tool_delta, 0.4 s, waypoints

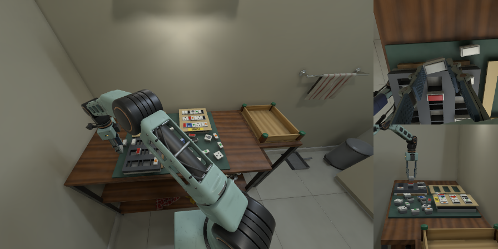R -390 598 428, 0 100 0, -28 0 96, 43. Base. Camera 710, 0 70 71, 100 0 0

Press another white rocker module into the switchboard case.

R420547491500499522489 B500500500
